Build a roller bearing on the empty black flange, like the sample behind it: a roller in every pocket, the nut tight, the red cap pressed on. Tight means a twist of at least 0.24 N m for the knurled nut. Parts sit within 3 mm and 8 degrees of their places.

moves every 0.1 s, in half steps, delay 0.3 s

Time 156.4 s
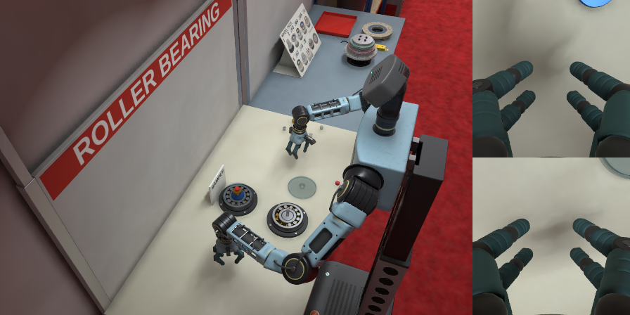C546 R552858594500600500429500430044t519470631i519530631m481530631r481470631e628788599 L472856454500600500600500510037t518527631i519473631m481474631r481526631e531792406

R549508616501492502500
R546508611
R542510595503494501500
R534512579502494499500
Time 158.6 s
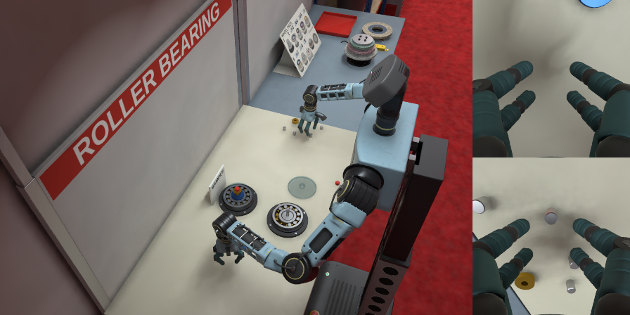C546 R570865639500600500437500422043t519471631i519530631m481530631r481471631e631781603 L472856454500600500600500510037t518527631i519473631m481474631r481526631e531792406

R502516499t500506498i500492498m500492498r500508498
Rt500505500i500495500m500495500r500505500
Rt500503500i500497500m500497500r500503500
R501500497t500505498i500492497m500493497r500507497
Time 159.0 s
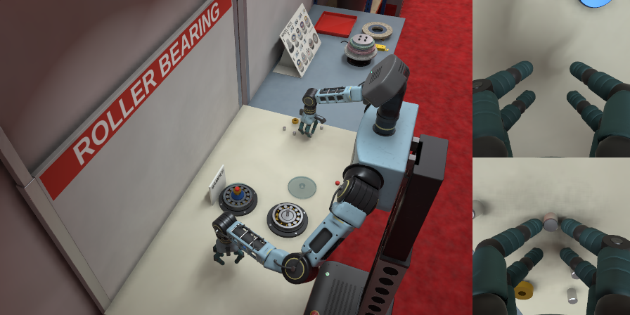C546 R570870639500600500437500422018t519483631i519517631m481517631r481483631e629783602 L472856454500600500600500510037t518527631i519473631m481474631r481526631e531792406

Rt500510495i500483492m500485493r500515493
Rt500513493i500478489m500481490r500519490
Rm500486493r500514493
Rt500514494i500478490m500487493r500513493
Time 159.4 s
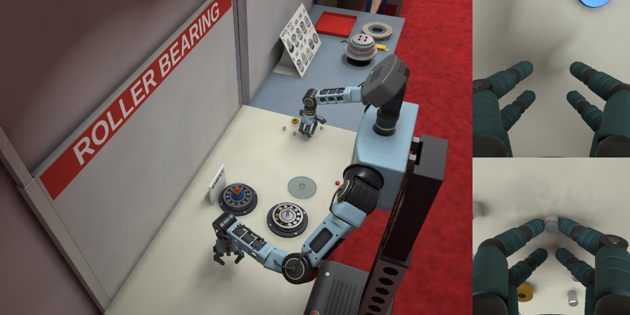C546 R570871639500600500437500422012t519486631i519514631m481511630r481490630e628784601 L472856454500600500600500510037t518527631i519473631m481474631r481526631e531792406

Rt500513495m500487494r500513494
R502494499
R502490499
R502484499
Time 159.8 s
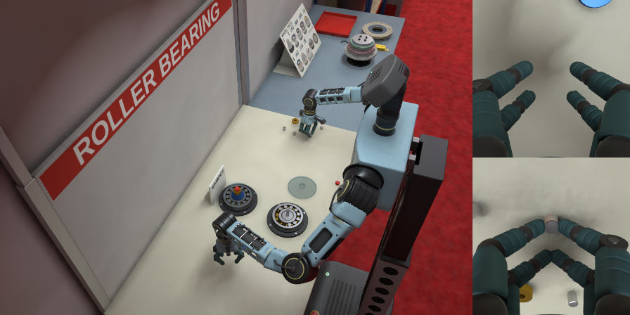C546 R570871639500600500437500422010t519487630i519514630m481506627r481495627e628784601 L472856454500600500600500510037t518527631i519473631m481474631r481526631e531792406

R500472496
R499456494500498500500
R492444477500496500500
R483440451500494500500
